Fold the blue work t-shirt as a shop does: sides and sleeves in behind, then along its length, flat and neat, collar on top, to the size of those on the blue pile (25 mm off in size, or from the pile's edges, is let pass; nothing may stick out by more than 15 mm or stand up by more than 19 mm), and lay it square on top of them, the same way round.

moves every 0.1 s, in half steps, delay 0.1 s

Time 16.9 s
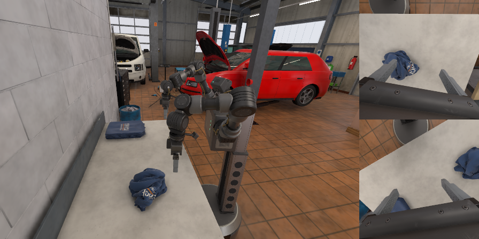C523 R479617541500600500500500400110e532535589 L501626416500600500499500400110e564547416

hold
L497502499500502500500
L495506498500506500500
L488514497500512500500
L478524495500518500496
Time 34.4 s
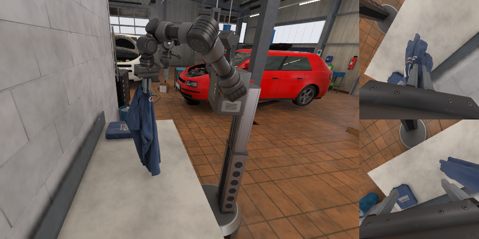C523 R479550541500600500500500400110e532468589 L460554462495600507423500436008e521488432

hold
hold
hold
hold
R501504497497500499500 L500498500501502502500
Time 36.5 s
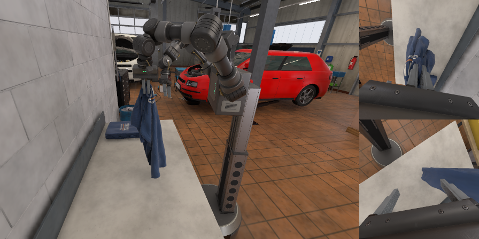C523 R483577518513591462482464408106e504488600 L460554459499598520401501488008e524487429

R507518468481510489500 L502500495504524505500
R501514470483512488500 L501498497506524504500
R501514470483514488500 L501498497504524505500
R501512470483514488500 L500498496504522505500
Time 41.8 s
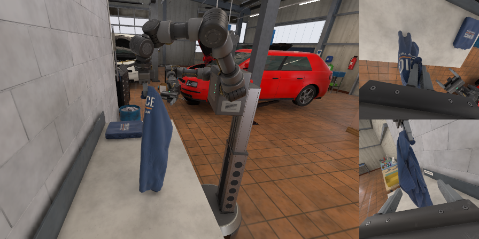C523 R477580503469518407405500531091e483551629 L461554449500597525480476595008e530482430

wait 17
R502504495498498501500
R504512485497494499497
R507526468497488499500
R511538454496484500500
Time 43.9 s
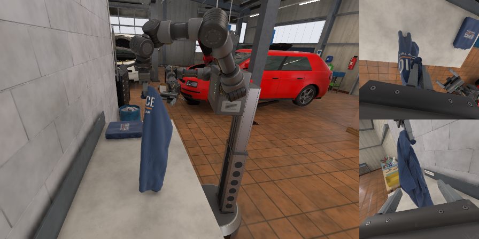C523 R477582501472517406404500529088e483554627 L461554450500597525480476595008e530482430

R514548442494480501500
R515554435494476501500
R516556432494476501500
R516556432494476501496e503546434
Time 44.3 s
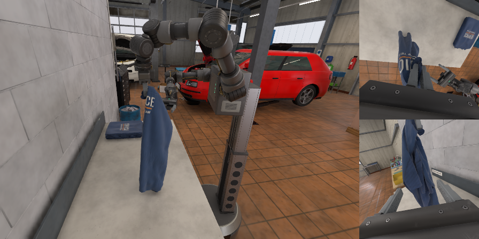C523 R480590491484513402401501516088e482563619 L461554449500597525480476595008e530482430

R515550439494478501500
R513544449496480502500
R509532464496486502500
R507520479498492501500
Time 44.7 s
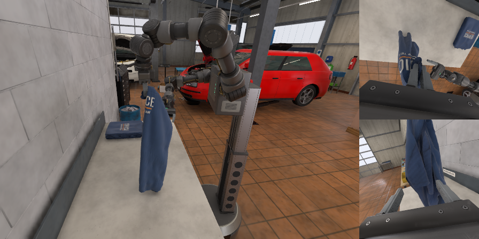C523 R482601478500509400400500501084e483571606 L461554449500597525480476595008e530482430

R505508491
hold
R501500502500500500500
hold
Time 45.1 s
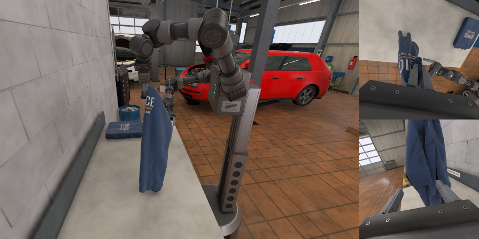C523 R483603475503509400400500497084e484574603 L461554450500597525480476595008e530482430

R498500501
hold
hold
hold
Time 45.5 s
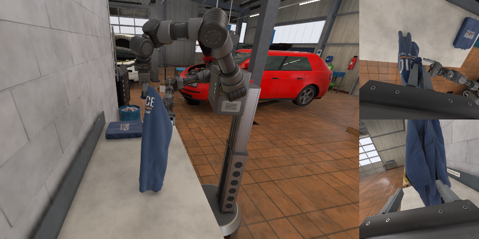C523 R483603475503509400400500497084e484574603 L461554449500597525480476595008e530482430

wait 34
R502500490
R501500479
R502502459
R502504441
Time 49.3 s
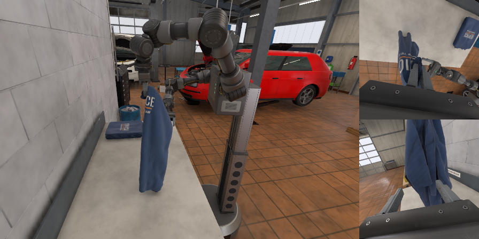C523 R483604471503509400400500497084e485575599 L461554450500597525480476595008e530482430

R503504429
R502504432
R502502450
R503502470
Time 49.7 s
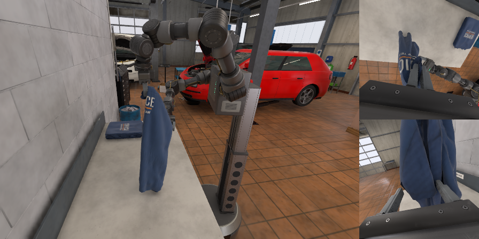C523 R484604459504509400400500496084e487576589 L461554449500597525480476595008e530482430

R501500488
hold
hold
hold
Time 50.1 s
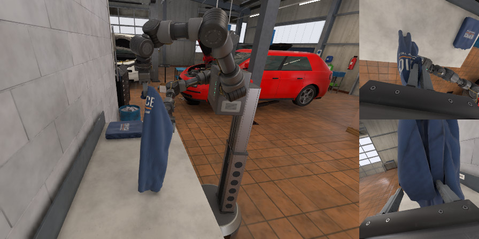C523 R484605456503509400400500497084e488577585 L461554450500597525480476595008e530482430

hold
hold
hold
hold
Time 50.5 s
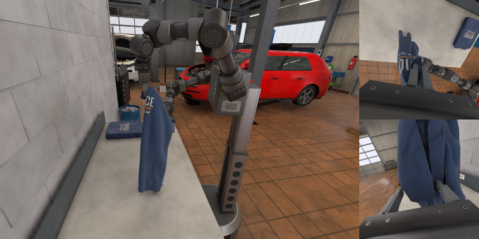C523 R484605456503509400400500497084e488577585 L461554449500597525480476595008e530482430

hold
R500500500500500500490
R500500500500500500490
R502500499500500500490
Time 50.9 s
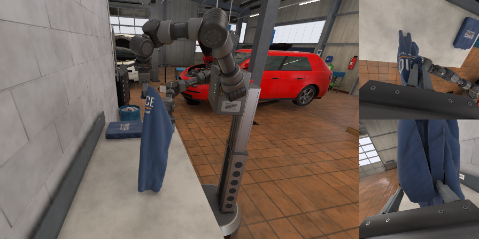C523 R484605456503509400400500497074e488577585 L461554449500597525480476595008e530482430

R503498501500500500490
R501498502500500500490
R499498503500500500490
R500500500500500500490
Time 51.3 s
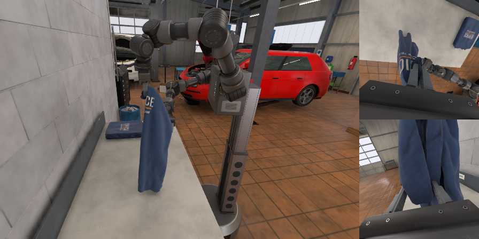C523 R484604456503509400400500497054e488577585 L461554449500597525480476595008e530482430

R500500500500500500490
R502500499500500500490
R500500500500500500490
R501500502500500500490
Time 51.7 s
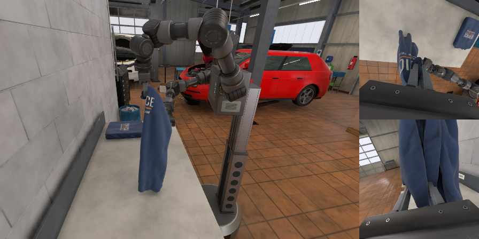C523 R484605456503509400400500497043e488577585 L461554449500597525480476595008e530482430

R501500502500500500490
R501498502500500500490
R500498500500500500490
R500498500500500500490
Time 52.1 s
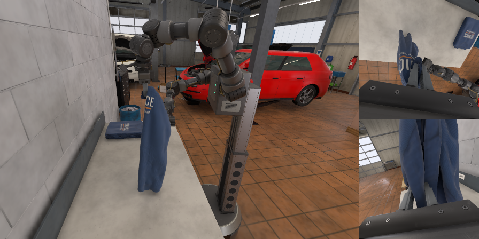C523 R484604456503509400400500497024e488577585 L461554449500597525480476595008e530482430

R500500500500500500490
R503500501500500500491
R503500501500500500493
R501500502500500500495
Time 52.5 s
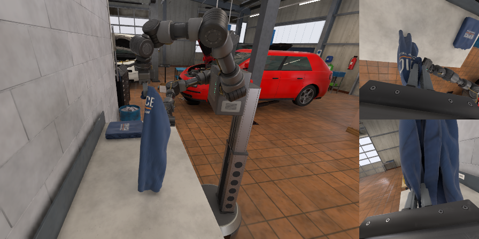C523 R484605456503509400400500497005e488577585 L461554449500597525480476595008e530482430

hold
hold
hold
R500500500500500500490
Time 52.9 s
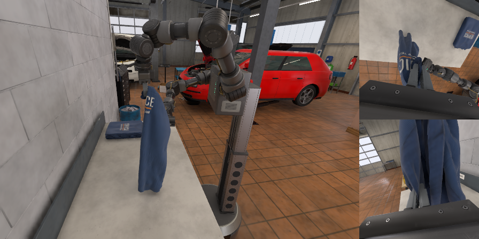C523 R484605456503509400400500497004e488577585 L461554449500597525480476595008e530482430

hold
hold
hold
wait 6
R501496506 Le496508495
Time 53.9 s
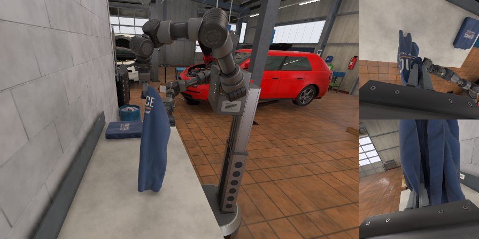C523 R484605456503509400400500497004e488577585 L461554449500597525480476595008e530482430

R501492515503502501500
R499484530507502501500e484468526
R498478541509502500500e480454537 Le496506495
R496472551511502499500 L501500502
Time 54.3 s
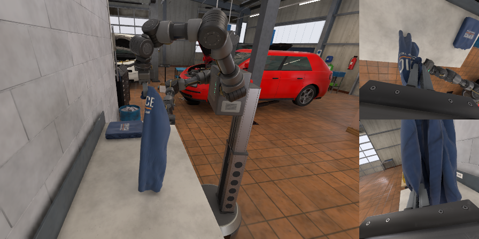C523 R483602461502513401400500498004e485572590 L461554449500597525480476595008e529483429

R496468555513504500500
R494462556513504500500 L501502502
R495460554513504500500
R493460550513502500500 L503502501
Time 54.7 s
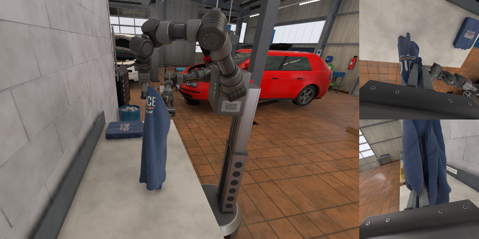C523 R482595472499522402400500501004e482560600 L461554450500597525480476595008e529484428

R494458547515502499500
R492456544515504499500 L501502502
R493456539513504500500 L501502502
R492454537513504500500 L501502502
